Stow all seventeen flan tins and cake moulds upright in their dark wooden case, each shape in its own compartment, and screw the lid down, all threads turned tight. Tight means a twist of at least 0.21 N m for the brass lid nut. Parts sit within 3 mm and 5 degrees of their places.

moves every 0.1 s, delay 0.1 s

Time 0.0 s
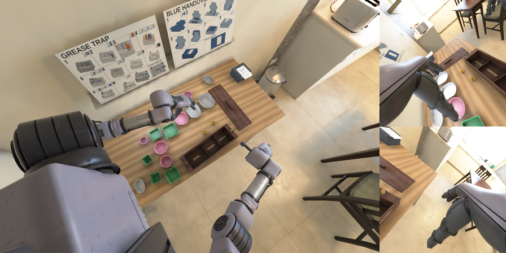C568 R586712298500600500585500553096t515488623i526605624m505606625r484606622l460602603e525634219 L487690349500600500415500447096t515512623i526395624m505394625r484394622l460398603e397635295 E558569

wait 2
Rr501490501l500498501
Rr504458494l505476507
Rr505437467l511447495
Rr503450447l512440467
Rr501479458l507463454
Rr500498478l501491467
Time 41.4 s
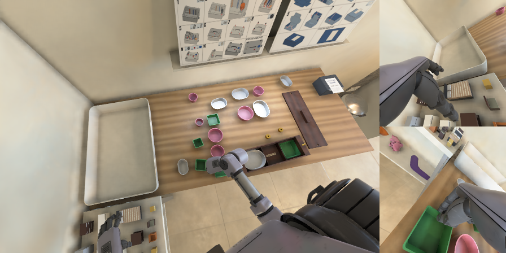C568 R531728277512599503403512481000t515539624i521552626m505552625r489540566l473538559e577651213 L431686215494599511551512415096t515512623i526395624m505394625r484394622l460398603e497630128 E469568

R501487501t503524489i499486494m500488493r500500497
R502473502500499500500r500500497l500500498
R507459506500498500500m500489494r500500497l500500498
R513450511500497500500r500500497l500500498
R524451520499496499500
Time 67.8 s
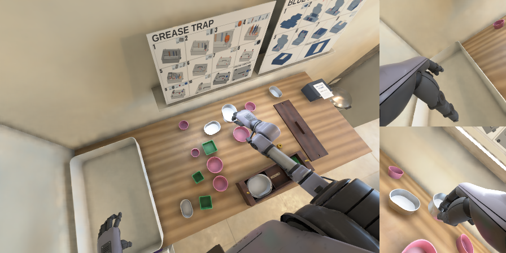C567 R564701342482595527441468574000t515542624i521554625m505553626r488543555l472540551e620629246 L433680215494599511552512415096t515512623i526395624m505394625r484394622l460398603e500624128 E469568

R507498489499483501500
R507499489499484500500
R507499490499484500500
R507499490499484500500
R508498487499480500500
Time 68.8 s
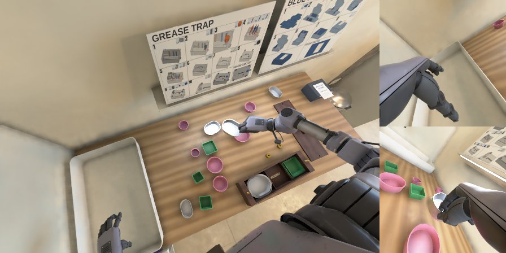C567 R574699324467594505406467505000t515542624i521554625m505553626r488543555l472540551e632609267 L433680215493599511552512415096t515512623i526395624m505394625r484394622l460398603e500624128 E469568

R521500464499464500500
R522501461499466500500
R523501457498469500500
R525500453498472500500
R527500450499476500500
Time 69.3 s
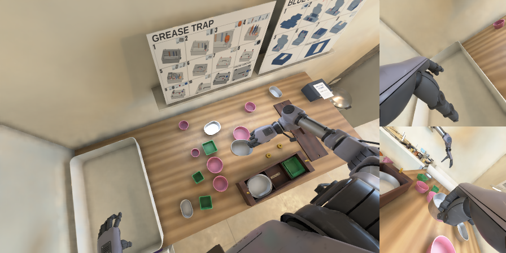C567 R584699303469594485420466451000t515542624i521554625m505553626r488543555l472540551e632609266 L433680215493599511552512415096t515512623i526395624m505394625r484394622l460398603e500624128 E469568

R528501446499481500500
R529501445499486499500
R528502447499491499500
R526503453499494499500
R519505465499496500500
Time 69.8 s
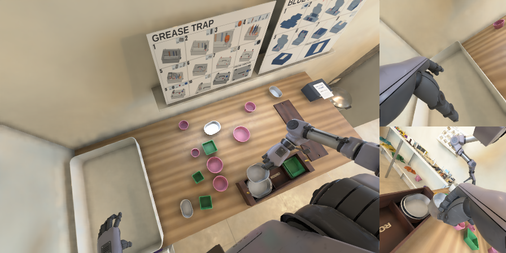C567 R599700275474594478436466431000t515542624i521554625m505553626r488543555l472540551e640597261 L433680215494599511552512415096t515512623i526395624m505394625r484394622l460398603e500624128 E469568

R512505479
R505503490
R503501496
hold
R500500499
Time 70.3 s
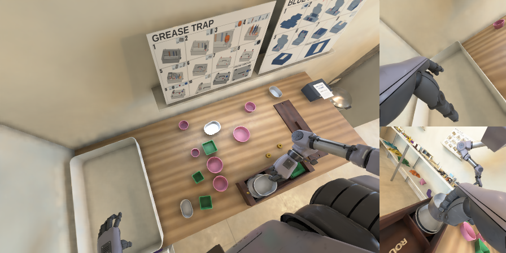C567 R603702267474594477438466430000t515542624i521554625m505553626r488543555l472540551e641596259 L433680215493599511552512415096t515512623i526395624m505394625r484394622l460398603e500624128 E469568

hold
R500500500
hold
hold
R500506500501500498500
R499512500503499496500
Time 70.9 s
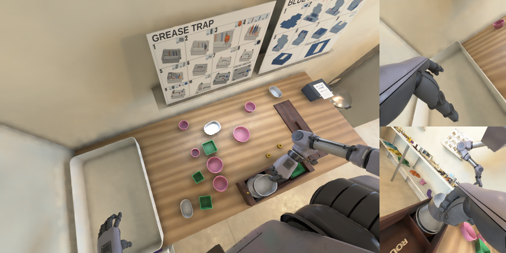C567 R604702267475594477438466430000t515542624i521554625m505553626r488543555l472540551e641596259 L433680215493599511552512415096t515512623i526395624m505394625r484394622l460398603e500624128 E469568

R499517499504499496500
R499519500504500497500
R500520500503500498500
R500519500t507538478m500479487
R500516500
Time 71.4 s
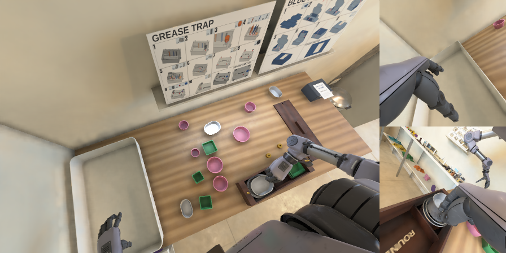C567 R603712267480596482437473427000t515542624i521554625m505553626r488543555l472540551e637607251 L433680215493599510552512415096t515512623i526395624m505394625r484394622l460398603e500624128 E469568

R499511500500500499500
R500505500
hold
hold
hold
